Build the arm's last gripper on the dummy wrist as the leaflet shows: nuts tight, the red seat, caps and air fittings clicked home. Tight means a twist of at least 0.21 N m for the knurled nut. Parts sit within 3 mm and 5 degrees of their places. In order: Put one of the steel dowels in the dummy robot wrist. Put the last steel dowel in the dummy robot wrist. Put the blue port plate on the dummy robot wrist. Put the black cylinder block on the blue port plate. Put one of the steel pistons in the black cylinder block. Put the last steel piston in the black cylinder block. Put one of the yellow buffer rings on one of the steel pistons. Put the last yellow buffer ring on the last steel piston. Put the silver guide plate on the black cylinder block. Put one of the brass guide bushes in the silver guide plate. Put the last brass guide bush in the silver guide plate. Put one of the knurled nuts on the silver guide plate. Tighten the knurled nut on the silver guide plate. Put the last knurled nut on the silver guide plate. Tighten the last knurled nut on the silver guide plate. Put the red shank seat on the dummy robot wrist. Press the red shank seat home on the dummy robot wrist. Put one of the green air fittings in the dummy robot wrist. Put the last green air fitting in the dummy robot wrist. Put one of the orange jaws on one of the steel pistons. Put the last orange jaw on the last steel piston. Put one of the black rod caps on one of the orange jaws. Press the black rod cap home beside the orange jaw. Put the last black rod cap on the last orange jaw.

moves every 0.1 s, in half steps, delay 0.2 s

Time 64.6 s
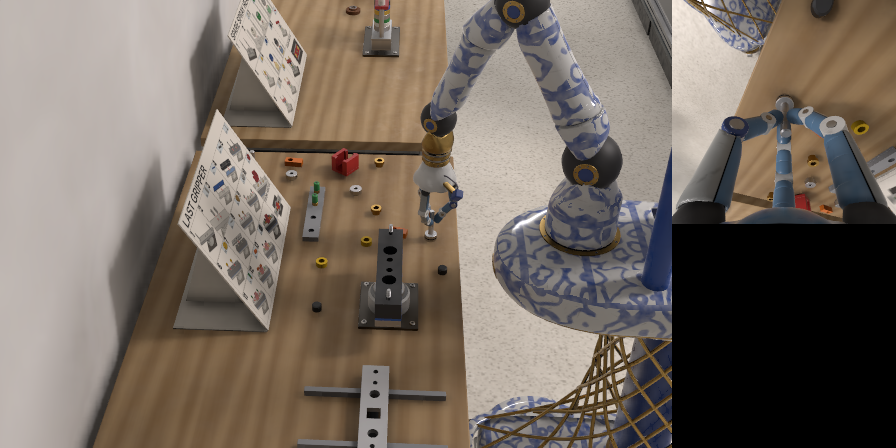C537 R549807668500600500400500506006t500491646i511506646m490506646e582672647

R500480500
R500458498
R500438498
R498424493t500514493i482490489m517490489
R487414478t500515491i480489486m519489487
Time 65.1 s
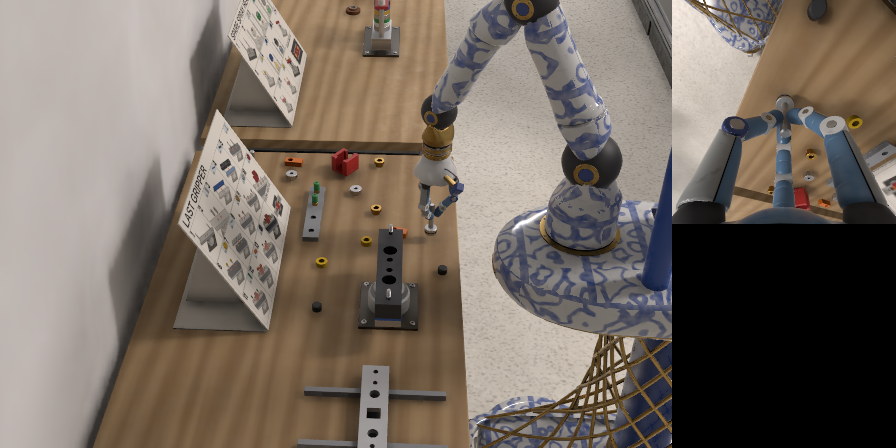C537 R549803668500600500400500506006t500491646i511506646m490506646e585670645

R475412459t500517490i478487484m521488485
R466424440t500518489i477487483m522487484
R459438426
R455450416
R452458412
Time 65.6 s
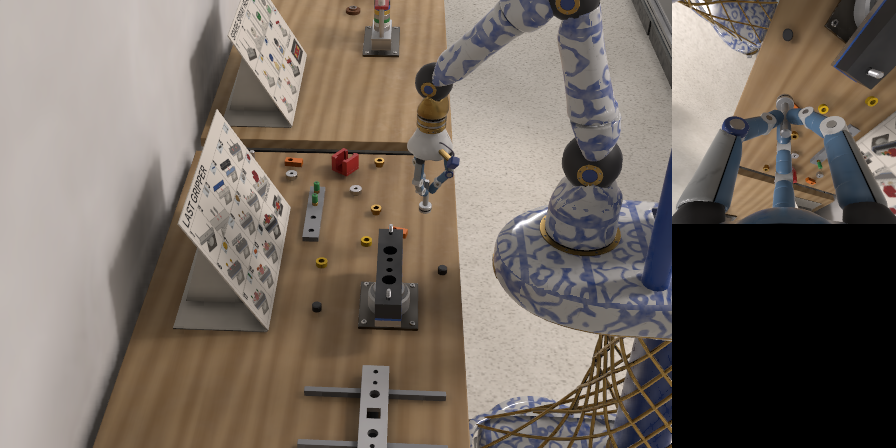C537 R543780657499600501400499506005t500491646i510506646m490506646e600664636

R450462411
R450466411
R452476412
R455488416498500500500
R466514438
